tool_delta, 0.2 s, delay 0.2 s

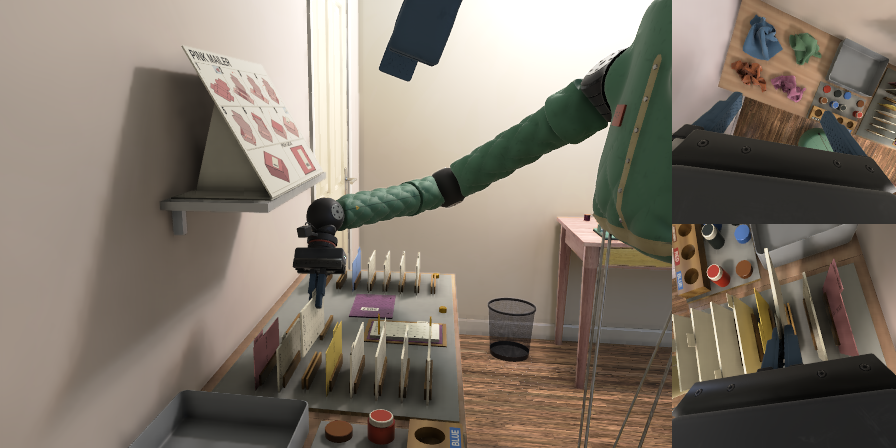R -50 407 1117, -11 80 -59, -97 4 22, 4. L 38 -31 286, -36 93 1, 5 0 100, 110. Base. Camera 573, 0 21 98, 100 1 0

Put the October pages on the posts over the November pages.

R485494456503518528497 L500501500 B500500500
